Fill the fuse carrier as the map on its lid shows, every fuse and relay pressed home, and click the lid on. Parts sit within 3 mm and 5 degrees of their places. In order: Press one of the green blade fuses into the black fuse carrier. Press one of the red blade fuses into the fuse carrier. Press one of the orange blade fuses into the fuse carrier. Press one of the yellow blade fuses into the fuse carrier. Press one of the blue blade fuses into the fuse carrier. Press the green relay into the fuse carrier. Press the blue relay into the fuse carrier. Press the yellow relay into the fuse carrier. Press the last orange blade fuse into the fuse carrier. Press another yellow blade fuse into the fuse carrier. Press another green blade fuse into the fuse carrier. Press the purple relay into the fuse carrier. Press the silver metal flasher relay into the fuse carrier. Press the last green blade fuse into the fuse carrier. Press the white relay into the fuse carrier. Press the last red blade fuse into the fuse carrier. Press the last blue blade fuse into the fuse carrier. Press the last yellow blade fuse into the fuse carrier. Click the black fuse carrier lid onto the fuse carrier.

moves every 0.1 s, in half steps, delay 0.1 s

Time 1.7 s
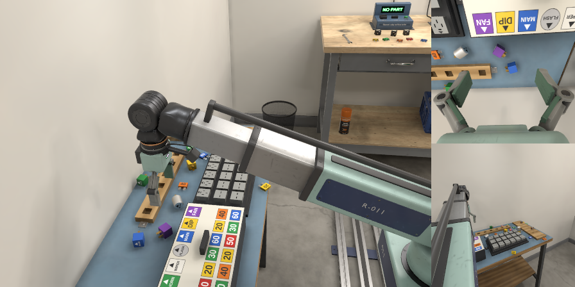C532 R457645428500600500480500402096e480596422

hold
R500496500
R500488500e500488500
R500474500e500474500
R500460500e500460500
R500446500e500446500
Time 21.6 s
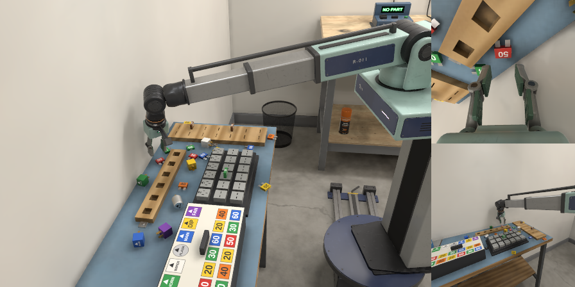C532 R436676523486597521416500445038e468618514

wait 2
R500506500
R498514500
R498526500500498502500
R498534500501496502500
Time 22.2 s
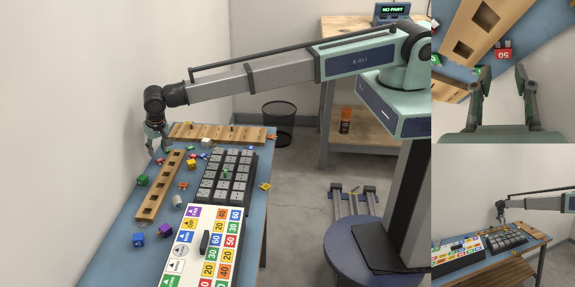C532 R436678523486597521416500445038e468620514

R498536500
R498532500
R498524500500500500500
R500516500
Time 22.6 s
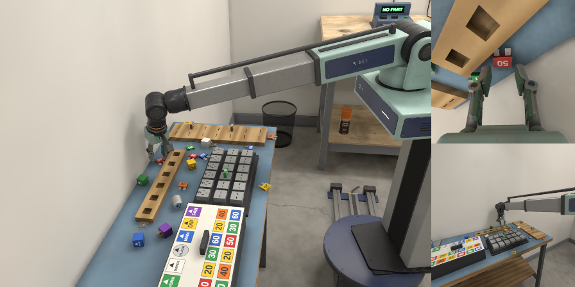C532 R435683523485596522417500444038e469624514

R500510500
R500504500500500500462
R500502500
hold
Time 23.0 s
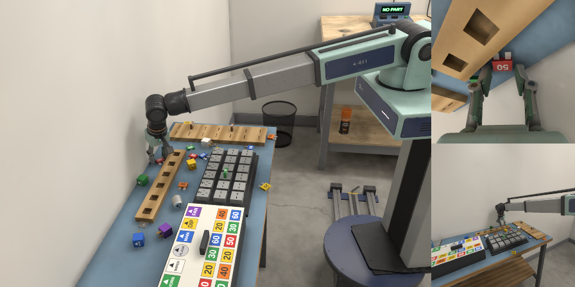C532 R435685523485597522417500444038e468626514

hold
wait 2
R500498500
R500486500
R501468496
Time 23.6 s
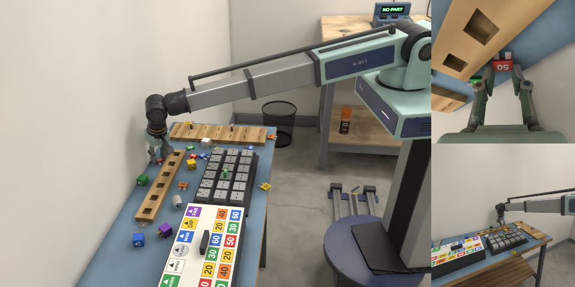C532 R435685523485596522417500444028e468626514

R508444475
R517426446
R528424406
R536432373
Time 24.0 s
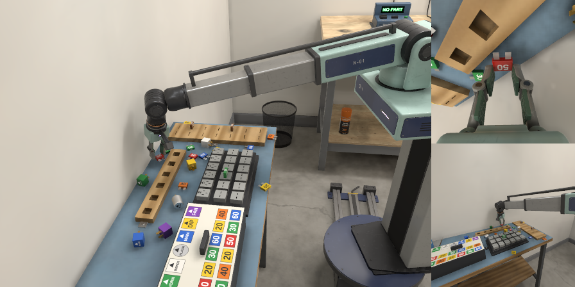C532 R437676518485596522417500444028e471617508

R541448349
R544462338
R547478334500502500500
R547490332
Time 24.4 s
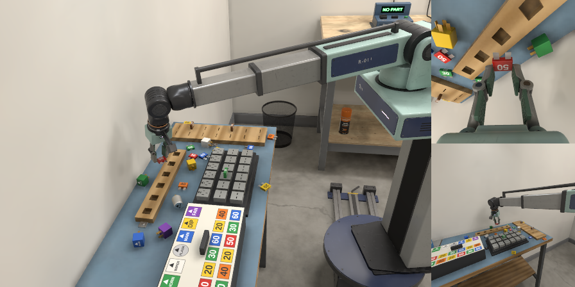C532 R443667495485596522417500444028e477610486

R547504332
R547516332
R546534338
R543552350
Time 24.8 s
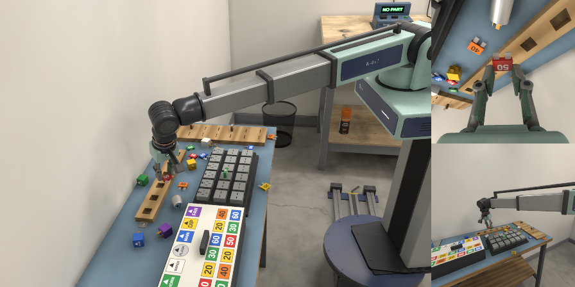C532 R450667472485596522417500445028e482611468

R534570381
R524582415
R513574452
R507558479
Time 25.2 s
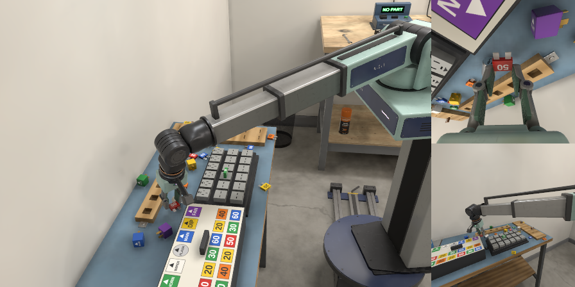C532 R456677451485596523417500445028e487619450

R502534492
hold
hold
R500502500
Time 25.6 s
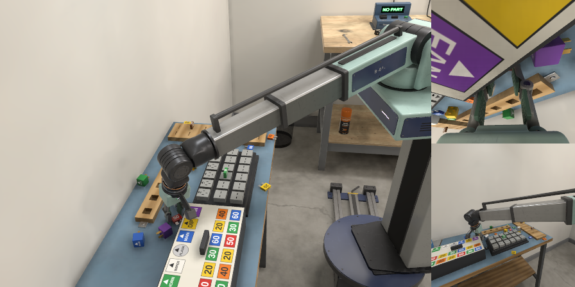C532 R457684448485596522417500445028e487626447

hold
hold
R500500500500502500510
R500500500500502500509
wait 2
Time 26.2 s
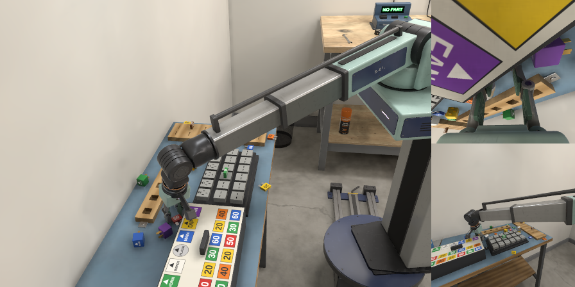C532 R457685448486596522416500446037e487626447

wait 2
R500492500500498500500
R500478500498498501500
R500464500498480500500
R502454500500452492500
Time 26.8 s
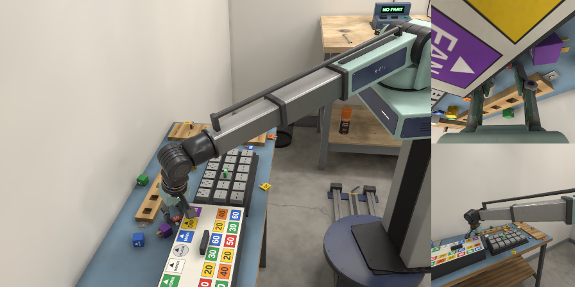C532 R457683448485597521417499445037e487625448

R502454500502418484500
R500460498505394477500
R500470498506380475500
R500478498506374475500
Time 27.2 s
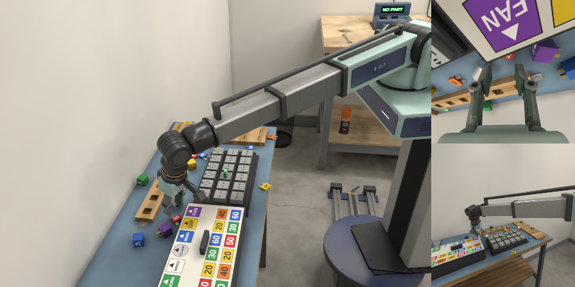C532 R458675448486598515455508411037e488617451

R500484500504370474500
R500486500504370476500
R500490500503368480500
R500492498500368482500
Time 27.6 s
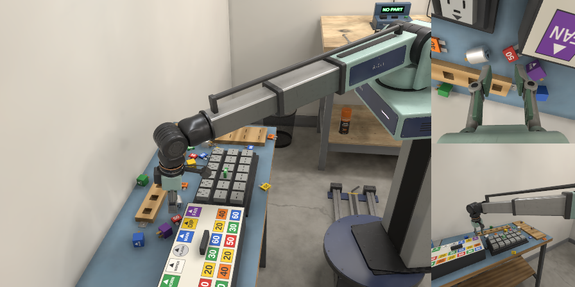C532 R458673448490599510516511402037e486615453

R502494499500368484500
R500496500497368485500
R500500500497368487500
R500502500494368488500
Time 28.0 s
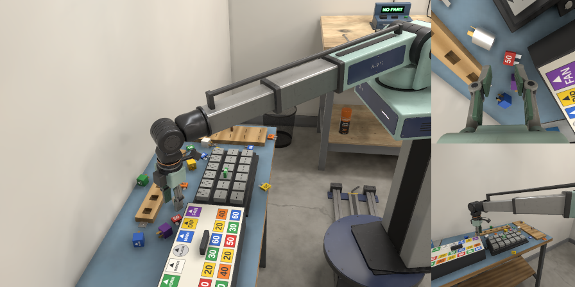C532 R458672448495600502583506445037e483613457

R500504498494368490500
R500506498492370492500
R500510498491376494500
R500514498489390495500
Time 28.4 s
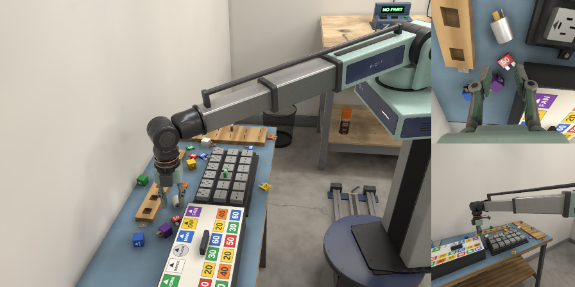C532 R458673447500600496599501513037e481614460

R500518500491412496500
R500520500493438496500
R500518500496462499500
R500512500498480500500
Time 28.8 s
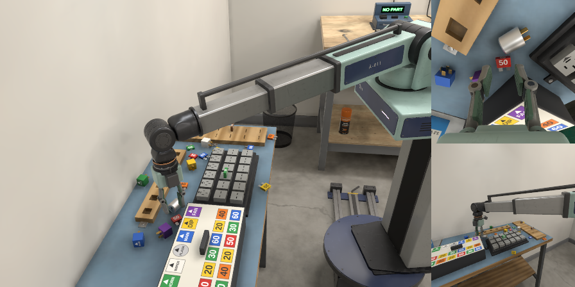C532 R458676447504600493587500550037e479616461

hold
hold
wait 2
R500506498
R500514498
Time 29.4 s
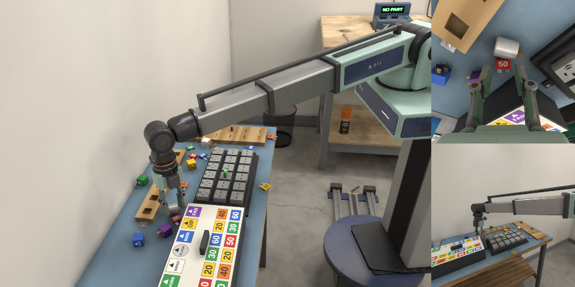C532 R458677447504600493584500555037e478617461

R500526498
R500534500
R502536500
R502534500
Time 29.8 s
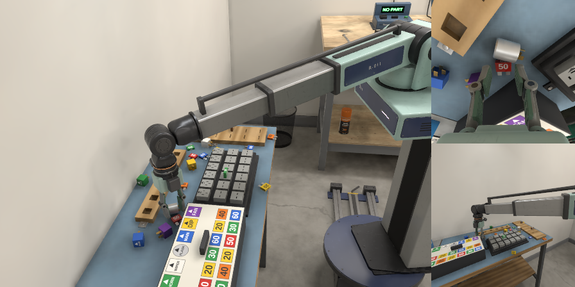C532 R458681447505600493584500555037e478621461

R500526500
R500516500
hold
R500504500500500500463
